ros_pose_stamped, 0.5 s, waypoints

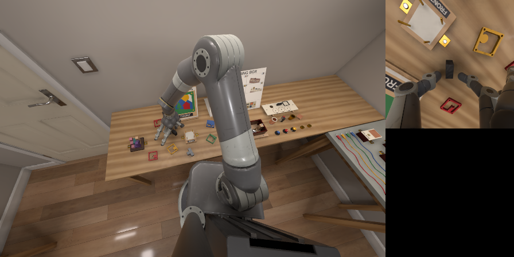R 420 340 50, -4 3 -100, -83 56 5, 38, tips 0 -32 176, 30 125 157, 0 30 178, -30 124 157. Base. Camera 6 163 841, 48 4 -87, 9 -100 0
pose: {position: {x: 0.4195, y: 0.3397, z: 0.0504}, orientation: {x: 0.469, y: -0.883, z: -0.023, w: 0.012}}
gripper: {position: 0.0383}
thumb: {thumb_x: 0.0000, thumb_y: -0.0320, thumb_z: 0.1759}
index: {index_x: 0.0303, index_y: 0.1246, index_z: 0.1568}
middle: {middle_x: 0.0000, middle_y: 0.0296, middle_z: 0.1780}
ring: {ring_x: -0.0303, ring_y: 0.1244, ring_z: 0.1568}
base: {forward: 0.0000, left: 0.0000, turn_left: 0.000}

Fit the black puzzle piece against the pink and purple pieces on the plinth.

pose: {position: {x: 0.4187, y: 0.3396, z: 0.0454}, orientation: {x: 0.469, y: -0.883, z: -0.023, w: 0.013}}
gripper: {position: 0.0277}
thumb: {thumb_x: 0.0000, thumb_y: -0.0240, thumb_z: 0.1759}
index: {index_x: 0.0303, index_y: 0.1244, index_z: 0.1571}
middle: {middle_x: 0.0000, middle_y: 0.0216, middle_z: 0.1780}
ring: {ring_x: -0.0303, ring_y: 0.1243, ring_z: 0.1572}
base: {forward: 0.0002, left: 0.0000, turn_left: 0.000}
